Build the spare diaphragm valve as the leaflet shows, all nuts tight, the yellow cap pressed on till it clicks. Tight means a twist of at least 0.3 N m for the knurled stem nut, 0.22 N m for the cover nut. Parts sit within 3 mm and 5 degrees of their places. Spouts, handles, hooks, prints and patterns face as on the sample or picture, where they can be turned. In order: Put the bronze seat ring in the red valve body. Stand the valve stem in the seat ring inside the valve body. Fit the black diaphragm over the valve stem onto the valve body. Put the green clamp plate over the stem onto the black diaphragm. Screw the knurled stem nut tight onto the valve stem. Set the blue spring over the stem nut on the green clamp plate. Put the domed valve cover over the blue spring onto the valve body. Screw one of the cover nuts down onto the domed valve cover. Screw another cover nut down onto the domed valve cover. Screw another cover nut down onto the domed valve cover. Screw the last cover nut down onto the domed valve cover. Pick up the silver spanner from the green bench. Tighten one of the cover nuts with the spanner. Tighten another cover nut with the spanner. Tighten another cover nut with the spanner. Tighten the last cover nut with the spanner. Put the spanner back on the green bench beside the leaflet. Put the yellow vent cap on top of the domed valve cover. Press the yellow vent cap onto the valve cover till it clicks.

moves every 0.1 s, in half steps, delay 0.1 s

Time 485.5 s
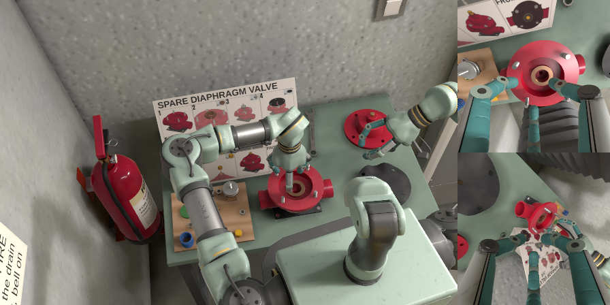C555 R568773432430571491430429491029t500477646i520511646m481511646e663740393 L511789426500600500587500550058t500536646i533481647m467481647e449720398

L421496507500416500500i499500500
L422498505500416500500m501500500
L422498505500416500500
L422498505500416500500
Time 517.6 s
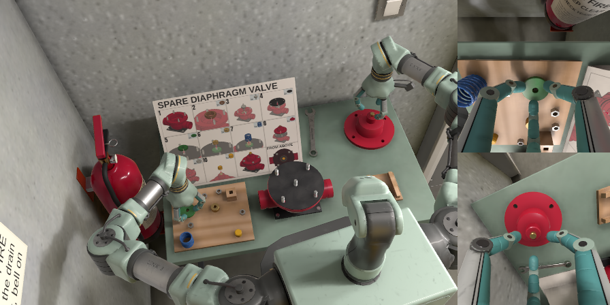C555 R585798490499600500430500428049t500468646i528517646m472516646e621731428 L434821420500600500439500580031t500525645i519489645m480488645e406748356

Li492505497m508505497
Lt500494498i491505496m509506496
Lt500493497i490506495m510506495
Lt500492497i489507495m511507495
Lt500491496i488507494m512508494
L500496497t500490496i487508493m513508493
L500488497t500489496i486508493m514509493
L500468497
L501436499
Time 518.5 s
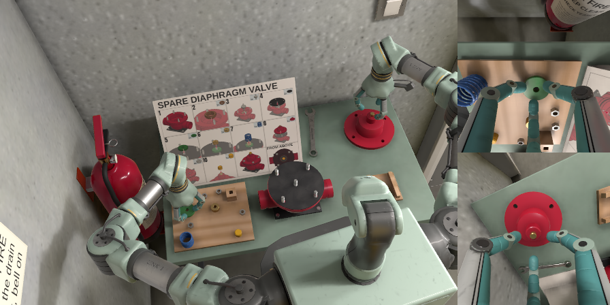C555 R585798490500600500430500428049t500468646i528517646m472516646e621731428 L434820420500600500439500580031t500526645i519489645m480488645e406748356

L504406499
L510384499
L520374498
L533374499
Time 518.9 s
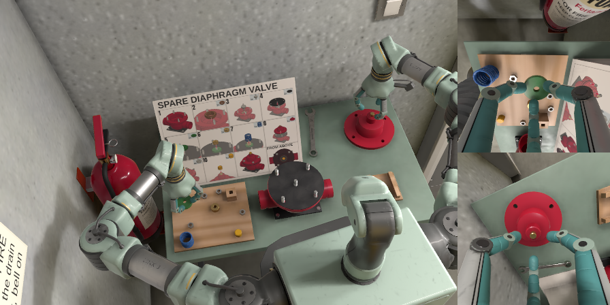C555 R585798490500600500430500428049t500468646i528517646m472516646e621731428 L435804420500600500439500579031t500526646i518488645m480489645e404740356

R500498497 L557394501
L588428505
L613462506
L626484507
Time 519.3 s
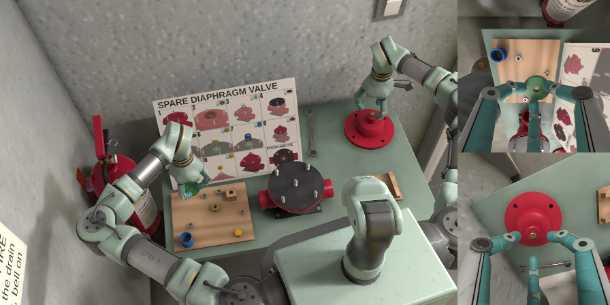C555 R585798490500600500430500428049t500468646i528517646m472516646e621731428 L443788420500600500439500579031t500526646i518488645m480489645e405731361

L630494506
L630498506
L630498506e574518578
L630496506e582520577
